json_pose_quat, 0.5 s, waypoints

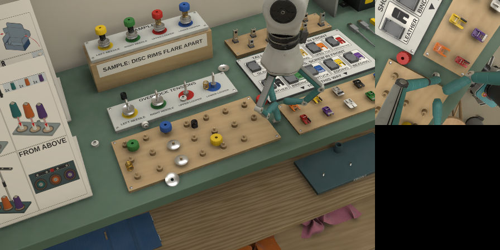R 65 -572 18, 0 0 -100, -14 99 0, 9, tips 0 2 199, 14 8 146, -14 8 146. Base. Camera 368 112 732, -10 -71 -70, -97 22 -9
{"arm": {"position": [0.065, -0.572, 0.018], "rotation": [0.000, 0.072, -0.997, 0.000], "gripper": 0.009, "thumb": [0.000, 0.002, 0.199], "index": [0.014, 0.008, 0.146], "middle": [-0.014, 0.008, 0.146]}, "base": [0.000, 0.000, 0.000]}

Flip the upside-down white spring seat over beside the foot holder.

{"arm": {"position": [0.066, -0.565, 0.032], "gripper": 0.008, "thumb": [0.000, 0.000, 0.200]}}
